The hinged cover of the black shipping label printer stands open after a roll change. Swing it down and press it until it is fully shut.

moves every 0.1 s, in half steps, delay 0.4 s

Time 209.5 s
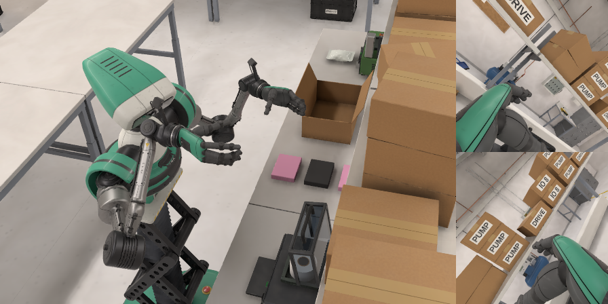C541 R487716520597500523523500403096t515488623i521606624m504606625r487607622l472604602e411773476 L527760604503505400400507497096t515512623i521394624m504394625r487393622l472396602e468835678

hold
L500504492504500498500
L500510476511500494500
L501516457521500489500
L501522442528498484500
L502526432532498483500
L502528432532498483500
L502528432532498483500
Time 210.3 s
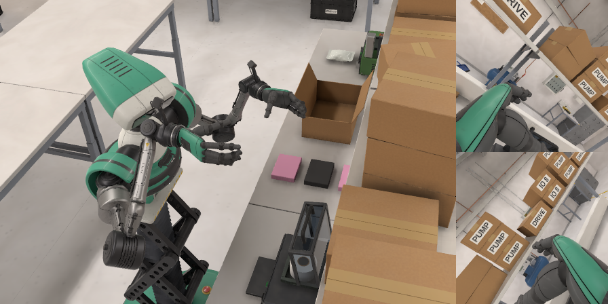C541 R487716520597500523523500403096t515488623i521606624m504606625r487607622l472604602e411773476 L527761601503510401401510498096t515512623i521394624m504394625r487393622l472396602e469834678

L499526432532500483500
L499526432533500484500
L501528431533498481500
L501528431533498481500
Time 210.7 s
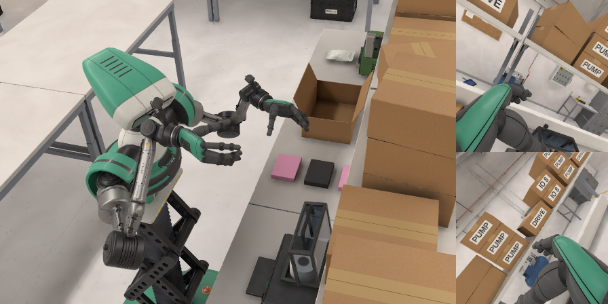C541 R487716520597500523523500403096t515488623i521606624m504606625r487607622l472604602e411773476 L527767588507530405402521500096t515512623i521394624m504394625r487393622l472396602e476829677

L501528431532498483500
L499528429532498483500
L499528429532500483500
L501528431532500483500
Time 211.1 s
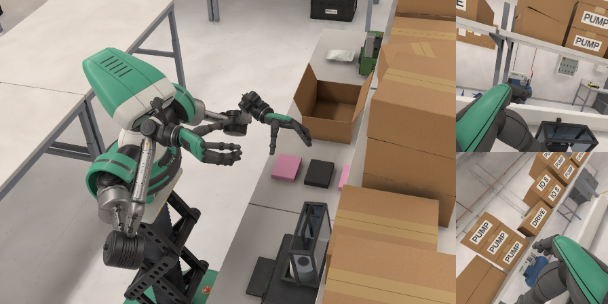C541 R487716520597500523523500403096t515488623i521606624m504606625r487607622l472604602e411773476 L528775572513553417406534507096t515512623i521394624m504394625r487393622l472396602e483823671

L501528431532498483500
L499528429532498483500
L498530428532500483500
L499530429532500483500
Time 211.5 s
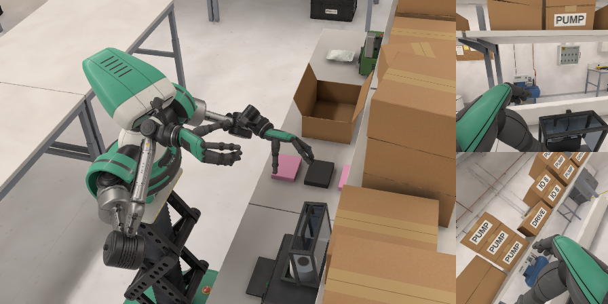C541 R487716520597500523523500403096t515488623i521606624m504606625r487607622l472604602e411773476 L529782557522570432411543516096t515512623i521394624m504394625r487393622l472396602e490817660

L498530431532498483500e507464439
L498528434529498483500
L498526436528500484500
L500524446525500487500
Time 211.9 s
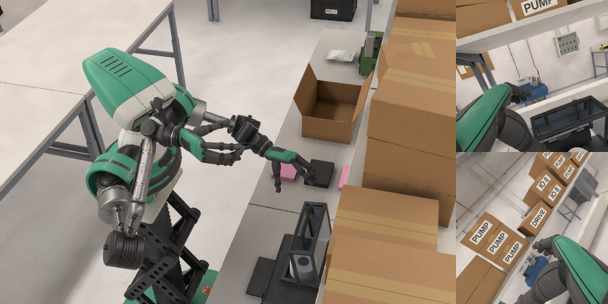C541 R487716520597500523523500403096t515488623i521606624m504606625r487607622l472604602e411773476 L529789542532581450417549526096t515512623i521394624m504394625r487393622l472396602e493811646

L499518459518500489500
L500510476510500492500
L500504492
L500500500500500500500
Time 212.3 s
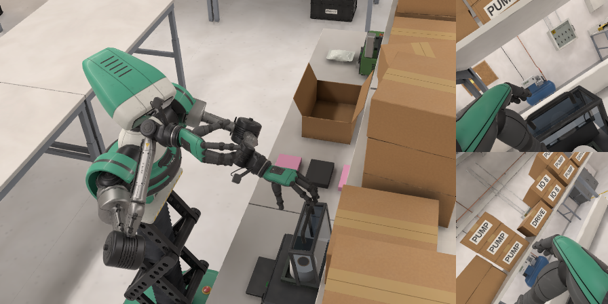C541 R487716520597500523523500403096t515488623i521606624m504606625r487607622l472604602e411773476 L530795530541585467422551536096t515512623i521394624m504394625r487393622l472396602e494804633

hold
hold
L506510497
L512524492
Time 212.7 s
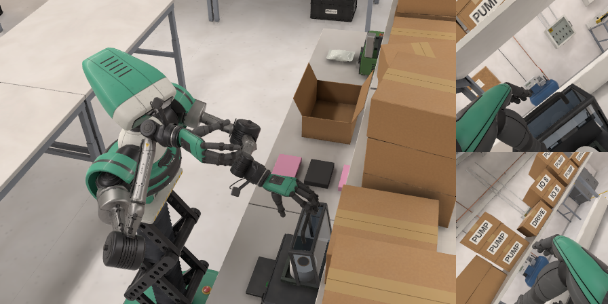C541 R487716520597500523523500403096t515488623i521606624m504606625r487607622l472604602e411773476 L530797525546586476425552540096t515512623i521394624m504394625r487393622l472396602e493802626

L519540485
L525552482
L527554482
L526548486500500500500
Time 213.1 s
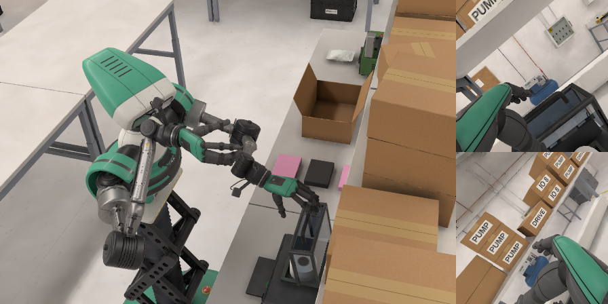C541 R487716520597500523523500403096t515488623i521606624m504606625r487607622l472604602e411773476 L531798524546586476424552540096t515512623i521394624m504394625r487393622l472396602e493802626

L521538489e497504497
L512528492
L500516500
L483512506
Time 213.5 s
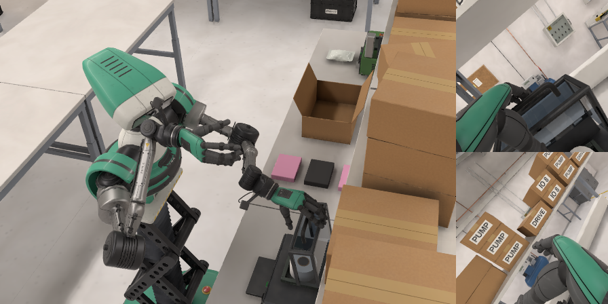C541 R487716520597500523523500403096t515488623i521606624m504606625r487607622l472604602e411773476 L536809520545586476424551540096t515512623i521394624m504394625r487393622l472396602e491805625

L468512512
L454516518498502496500
L449520521497504494500
L447526522497506494500
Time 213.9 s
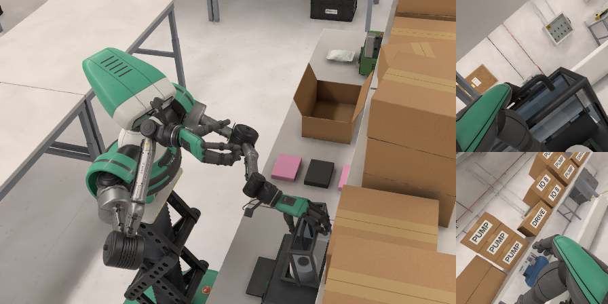C541 R487716520597500523523500403096t515488623i521606624m504606625r487607622l472604602e411773476 L538815519545586476424551540096t515512623i521394624m504394625r487393622l472396602e490806625

L450532522497508494500e499526534
L453538522497508494500e498524536
L456544519497508494500
L460548518497508494500i500501501
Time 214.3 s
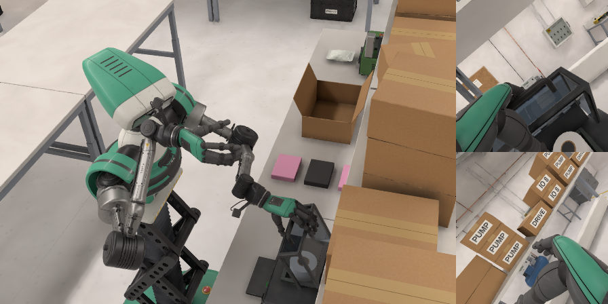C541 R487716520597500523523500403096t515488623i521606624m504606625r487607622l472604602e411773476 L528819523547584473427554541096t515512623i521394624m504394625r487393622l472396602e490812629

L464552516497508494500
L468554514497506494500
L472556513497504494500e487524523
L478554510496504496500i500498499e488520519
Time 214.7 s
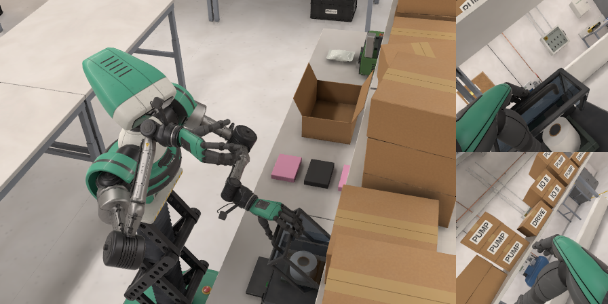C541 R487716520597500523523500403096t515488623i521606624m504606625r487607622l472604602e411773476 L519826527549581469431558543096t515512623i521394624m504394625r487393622l472396602e489818637

L486552506497502497500e486520512
L490548505498500496500e486520506
L490544502498500496500i500497499e487516505
L496538502497500497500
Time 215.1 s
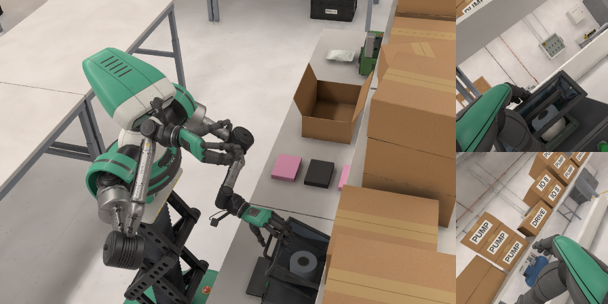C541 R487716520597500523523500403096t515488623i521606624m504606625r487607622l472604602e411773476 L512839530551578464436563545096t515512623i521396625m504394625r487393622l472396602e486824643

L497532500497500497500
L499526501
L499522501
L500522500
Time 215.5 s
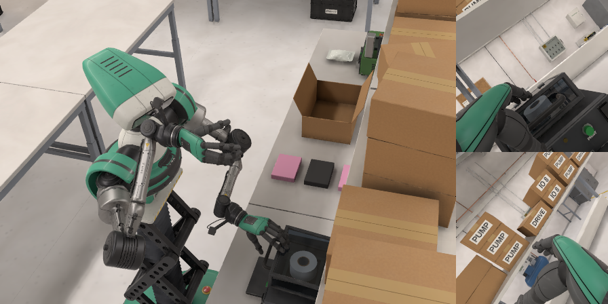C541 R487716520597500523523500403096t515488623i521606624m504606625r487607622l472604602e411773476 L510849531553576462438565544096t515512623i521397625m504394625r487393622l472396602e483828645

L500526500
L500530500m500504501
L503530500503500503500i501505502m500506502
Lm500509503r500504501
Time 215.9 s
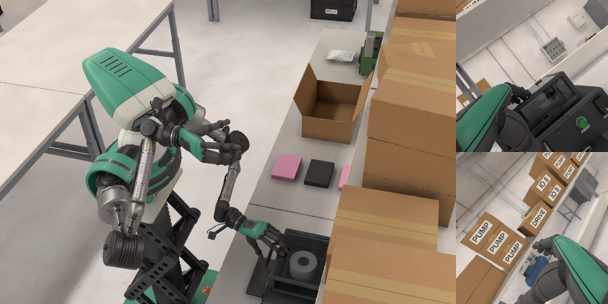C541 R486716520597500523523500403096t515488623i521606624m504606625r487607622l472604602e411773476 L510853531555574461439567543096t515512623i521393624m504391625r487393622l472396602e481830645

Li501509504m501511503r500505502
Li501510504m501513503r500506502
Li501511504m501514503r501507502
L503506500i501512504m501515503
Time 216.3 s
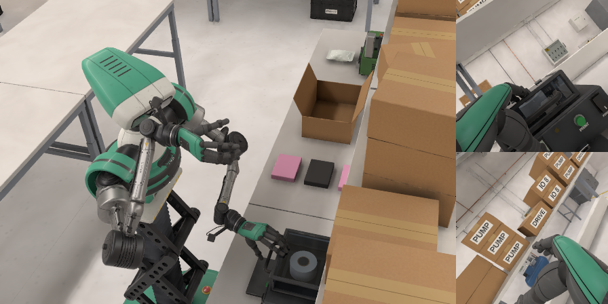C541 R486715520597500523523500403096t515488623i521606624m504606625r487607622l472604602e411773476 L509855531557572460441570541096t515512623i521388622m504386623r487389620l472396602e480831645

L501482499i501513505m500516503r501508502e513486498
L493454502i500512504m500515503r500507502e517480499
L481426507i500509503m500511502r500501501e518480500
L464412513i499499500m500499500r499497499e514482499
L449418518i500493498m500492499r500496499e508488497
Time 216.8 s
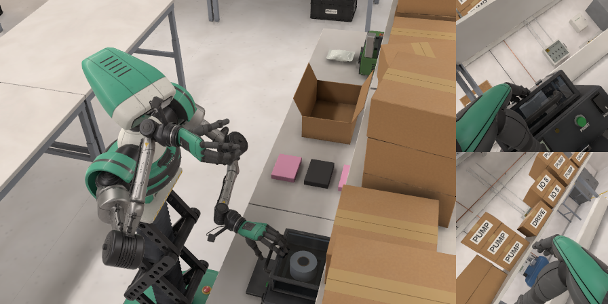C541 R486715520597500523523500403096t515488623i521606624m504606625r487607622l472604602e411773476 L509855531557571460442570541096t515512623i521389622m504388624r488390621l472396602e480831646

L440432521m500491498e503494494
L436446523i500495498m500494499e500500492
L443458521r500499500
L453470517
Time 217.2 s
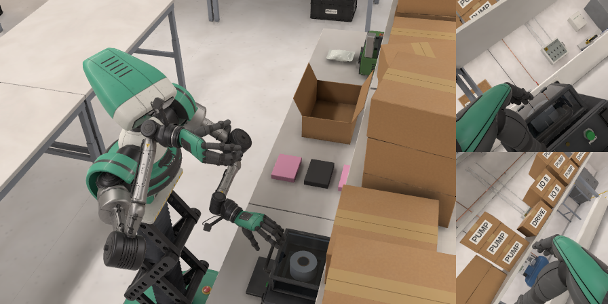C541 R487716520597500523523500403096t515488623i521606624m504606625r487607622l472604602e411773476 L505841532555574461439567543095t515512623i521402627m504403627r488396623l472396602e483828646

L469482510
hold
hold
hold
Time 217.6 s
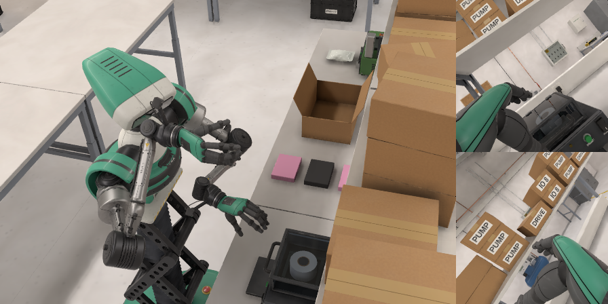C541 R487716520597500523523500403096t515488623i521606624m504606625r487607622l472604602e411773476 L492829537555574461439567543096t515512623i521398625m504394626r488393622l472396602e483827645

L500500500
hold
hold
hold
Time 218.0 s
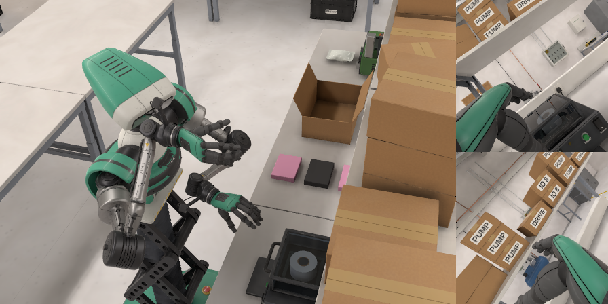C541 R486716520597500523523500403096t515488623i521606624m504606625r487607622l472604602e411773476 L488827538555574461439567543096t515512623i521399626m504394626r488393622l472396602e483828644

hold
hold
hold
hold
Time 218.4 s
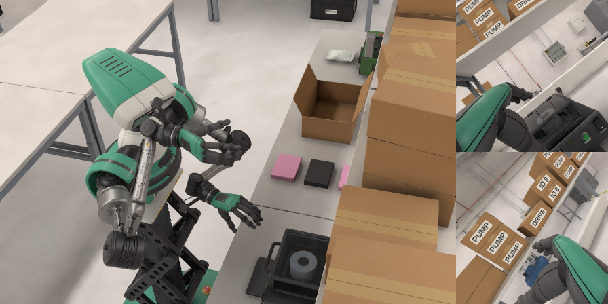C541 R487716520597500523523500403096t515488623i521606624m504606625r487607622l472604602e411773476 L489827538555574462439567543096t515512623i521399626m504394626r488393622l472396602e483828644

hold
hold
hold
hold
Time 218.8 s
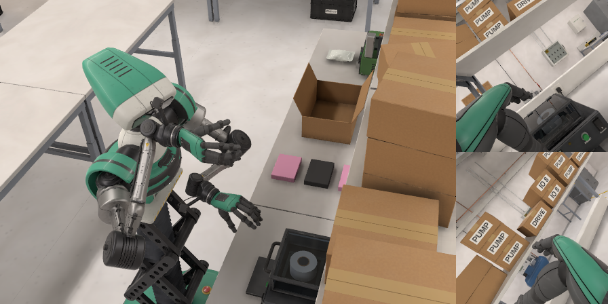C541 R487716520597500523523500403096t515488623i521606624m504606625r487607622l472604602e411773476 L488827538555574462439567543096t515512623i521399626m504394626r488393622l472396602e483828644

done
